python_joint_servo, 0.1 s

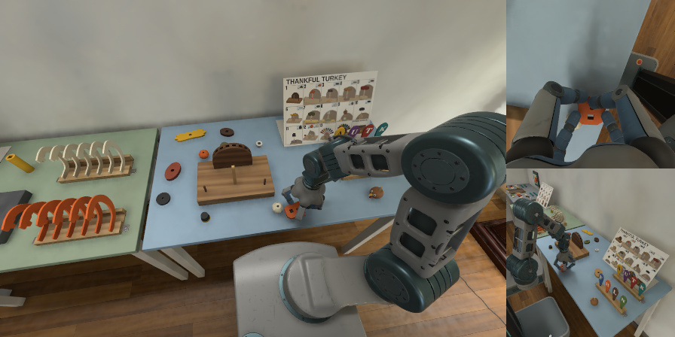R joints 94 -114 14 133 0 33 -129, 317 -65 55, 0 0 -100, -86 51 0, 42, tips 0 -19 152, 7 0 148, 0 42 156, -40 0 155. Torso joints 580. Base. Head -7 54. Camera 12 153 742, 58 -8 -81, -13 -99 0
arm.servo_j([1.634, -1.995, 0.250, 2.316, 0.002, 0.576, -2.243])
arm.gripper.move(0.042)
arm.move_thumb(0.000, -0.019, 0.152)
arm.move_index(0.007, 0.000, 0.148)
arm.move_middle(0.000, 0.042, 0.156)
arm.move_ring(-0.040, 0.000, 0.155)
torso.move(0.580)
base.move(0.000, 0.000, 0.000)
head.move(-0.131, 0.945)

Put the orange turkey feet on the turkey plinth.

arm.servo_j([1.621, -2.013, 0.218, 2.285, -0.002, 0.635, -2.102])
arm.gripper.move(0.027)
arm.move_thumb(0.000, -0.018, 0.152)
arm.move_index(0.008, 0.000, 0.148)
arm.move_middle(0.000, 0.022, 0.150)
arm.move_ring(-0.024, 0.000, 0.150)
